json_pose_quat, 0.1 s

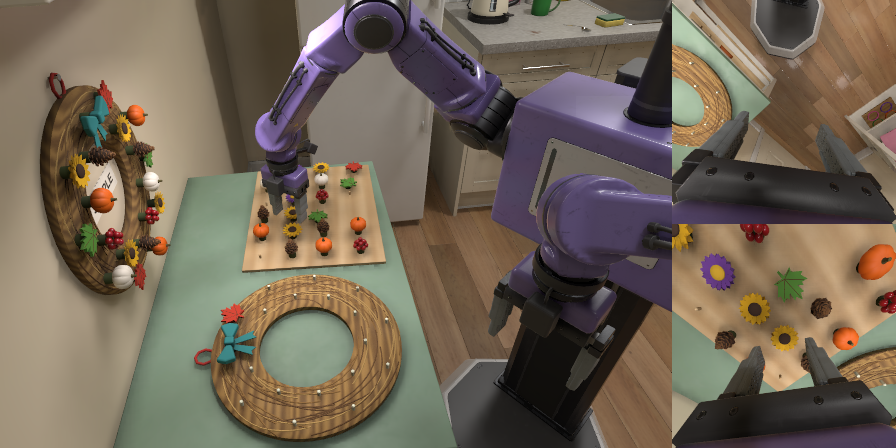R 316 -561 86, 0 0 -100, -31 95 0, 58. L 383 54 253, 0 0 -100, 0 100 0, 94. Base. Camera 769 146 738, -49 -59 -64, -74 67 -5
{"right": {"position": [0.316, -0.561, 0.086], "rotation": [0.000, -0.158, 0.987, 0.000], "gripper": 0.058}, "left": {"position": [0.383, 0.054, 0.253], "rotation": [0.000, -0.001, 1.000, 0.000], "gripper": 0.094}, "base": [0.000, 0.000, 0.000]}

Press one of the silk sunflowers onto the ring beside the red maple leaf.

{"right": {"position": [0.316, -0.560, 0.073]}}
